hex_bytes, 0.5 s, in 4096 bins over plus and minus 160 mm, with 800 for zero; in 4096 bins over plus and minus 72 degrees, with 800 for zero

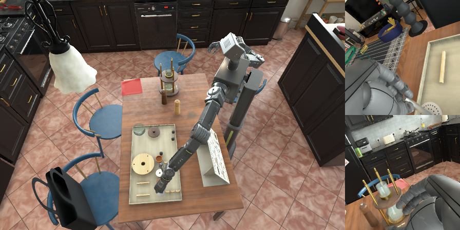R 329 1122 1465, -46 50 -73, -84 0 54, 27, tips 13 20 105, 18 59 106, 3 59 106, -11 60 102, -23 61 92. L -91 1385 392, 1 100 1, 67 -1 74, 0, tips 13 -33 104, 20 -48 106, 5 -43 104, -8 -35 48, -18 -34 43. Base. Camera 1516, 0 81 58, 100 0 0

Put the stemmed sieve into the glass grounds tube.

7FD7FB7FB800800800A9E800800800800800800800800800800800800800800800CC7B095F68038069E0FFF80D7EA7F07FF8207F68008008008017F17F4800800800800800800
